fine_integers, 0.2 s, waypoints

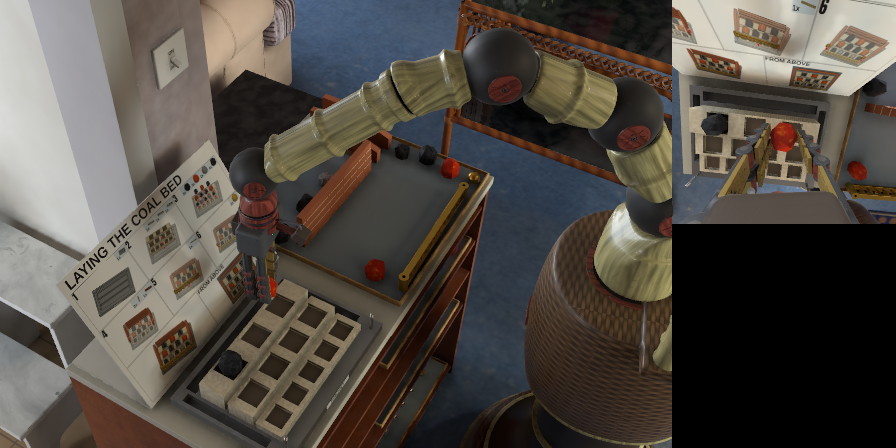R 689 221 142, 0 -1 -100, -8 -100 1, 41. Base. Camera 297 1135 1369, 18 -65 -73, -96 -28 1
68854,22073,14227,31329,-1212,-55,4070,0,0,0

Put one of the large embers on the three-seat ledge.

68891,26944,12381,31409,-1211,-36,3149,11,-3,2
